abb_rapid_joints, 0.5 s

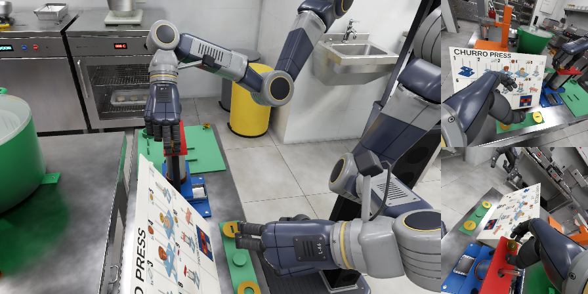R joints -33 51 33 69 11 -105 -74, 529 21 251, 0 -1 -100, 8 100 -1, 37, tips 15 21 125, 24 73 125, 6 73 125, -10 40 66, -21 39 60. L joints -1 15 61 106 49 -114 -15, 387 287 251, 7 -74 -67, -100 -9 0, 59, tips 15 -9 124, 23 -84 125, 6 -84 125, -10 -41 66, -21 -39 60. Torso joints 676. Base. Camera 532 580 643, -17 -79 -59, -98 18 4
T_ROB_R: MoveAbsJ [-32.8,50.5,33.1,68.5,10.8,-104.7,-73.7], vmax, fine, tool0;
T_ROB_R: g_MoveTo 37.2;
T_ROB_R: Set_thumb [14.7,20.7,124.5];
T_ROB_R: Set_index [24.0,72.9,125.3];
T_ROB_R: Set_middle [6.3,72.8,125.1];
T_ROB_R: Set_ring [-9.7,39.8,66.1];
T_ROB_R: Set_little [-21.3,39.1,59.9];
T_ROB_L: MoveAbsJ [-0.6,15.1,61.2,106.2,49.3,-113.8,-15.4], vmax, fine, tool0;
T_ROB_L: g_MoveTo 59.5;
T_ROB_L: Set_thumb [14.6,-9.3,124.3];
T_ROB_L: Set_index [23.3,-83.8,125.1];
T_ROB_L: Set_middle [6.2,-83.7,125.3];
T_ROB_L: Set_ring [-9.9,-40.6,65.6];
T_ROB_L: Set_little [-21.5,-38.6,59.5];
Set_torso [676.2];
Set_base [0.0,0.0,0.0];

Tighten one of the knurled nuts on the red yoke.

T_ROB_R: MoveAbsJ [-27.8,56.5,29.5,55.7,13.1,-111.0,-90.1], vmax, fine, tool0;
T_ROB_R: Set_thumb [14.5,20.7,124.5];
T_ROB_R: Set_index [24.0,72.9,125.2];
T_ROB_R: Set_middle [6.0,73.3,124.9];
T_ROB_R: Set_ring [-9.7,39.8,66.3];
T_ROB_R: Set_little [-21.1,39.3,59.6];
T_ROB_L: MoveAbsJ [-0.6,15.0,61.2,106.3,49.3,-113.9,-15.4], vmax, fine, tool0;
T_ROB_L: g_MoveTo 59.2;
T_ROB_L: Set_thumb [14.7,-8.5,124.3];
T_ROB_L: Set_index [23.3,-83.9,125.1];
T_ROB_L: Set_middle [6.2,-84.5,125.1];
T_ROB_L: Set_ring [-9.9,-40.7,65.1];
T_ROB_L: Set_little [-21.3,-38.6,59.6];
Set_base [0.1,0.2,0.0];
